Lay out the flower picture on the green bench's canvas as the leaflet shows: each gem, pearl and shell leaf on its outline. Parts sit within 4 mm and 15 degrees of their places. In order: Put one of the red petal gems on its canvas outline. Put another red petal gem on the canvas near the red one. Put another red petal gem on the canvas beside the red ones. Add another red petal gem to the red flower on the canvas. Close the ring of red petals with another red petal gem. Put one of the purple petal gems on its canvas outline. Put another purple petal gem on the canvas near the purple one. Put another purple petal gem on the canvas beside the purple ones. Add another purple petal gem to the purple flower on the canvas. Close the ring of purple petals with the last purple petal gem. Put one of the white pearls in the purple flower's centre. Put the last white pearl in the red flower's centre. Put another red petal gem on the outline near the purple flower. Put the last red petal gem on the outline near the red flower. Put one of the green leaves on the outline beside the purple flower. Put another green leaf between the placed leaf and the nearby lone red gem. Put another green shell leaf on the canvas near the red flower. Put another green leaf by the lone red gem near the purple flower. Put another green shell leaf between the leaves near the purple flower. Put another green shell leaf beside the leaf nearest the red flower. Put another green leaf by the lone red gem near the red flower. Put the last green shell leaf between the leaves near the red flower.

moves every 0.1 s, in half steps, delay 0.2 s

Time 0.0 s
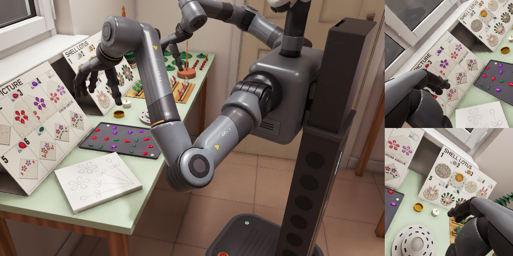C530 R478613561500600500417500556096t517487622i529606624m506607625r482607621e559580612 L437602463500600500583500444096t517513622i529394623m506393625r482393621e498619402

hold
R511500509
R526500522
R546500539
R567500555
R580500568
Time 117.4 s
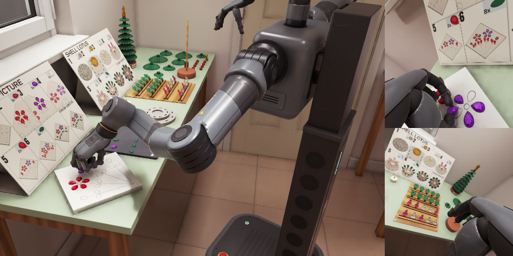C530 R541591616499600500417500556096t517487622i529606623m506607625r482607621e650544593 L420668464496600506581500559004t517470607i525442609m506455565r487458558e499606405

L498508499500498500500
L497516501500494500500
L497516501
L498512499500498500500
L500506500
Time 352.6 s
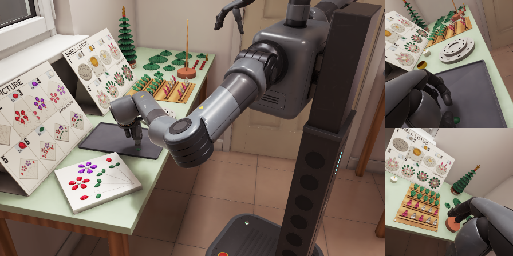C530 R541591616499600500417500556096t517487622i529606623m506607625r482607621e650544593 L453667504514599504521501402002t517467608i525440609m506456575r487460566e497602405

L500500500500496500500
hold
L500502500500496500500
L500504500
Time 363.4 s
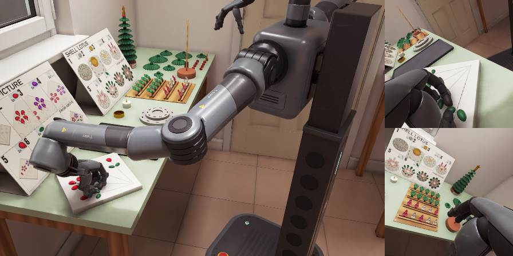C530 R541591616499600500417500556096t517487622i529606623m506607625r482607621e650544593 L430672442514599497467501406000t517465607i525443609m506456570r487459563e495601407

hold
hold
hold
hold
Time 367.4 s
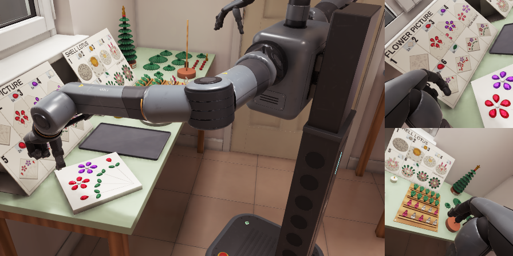C530 R541591616499600500417500556096t517487622i529606623m506607625r482607621e650544593 L405639433500600500577500436038t517491616i527416617m506456575r487460567e507573395

hold
hold
hold
hold
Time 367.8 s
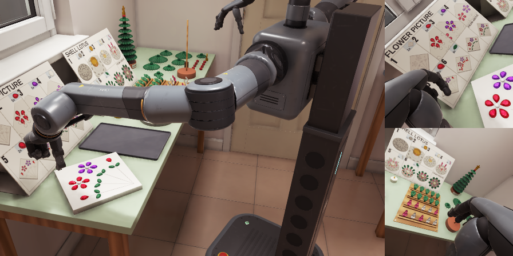C530 R541591616499600500417500556096t517487622i529606623m506607625r482607621e650544593 L405639433500600500577500436038t517491616i527416617m506456575r487460567e507573395

hold
hold
hold
hold
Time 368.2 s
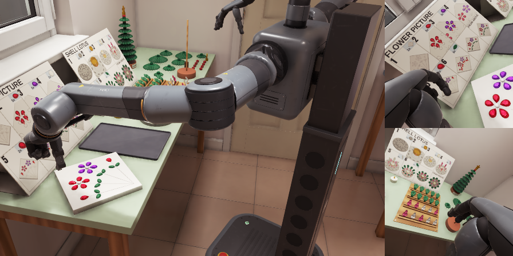C530 R541591616499600500417500556096t517487622i529606623m506607625r482607621e650544593 L405639433500600500577500436038t517491616i527416617m506456575r487460567e507573395

done
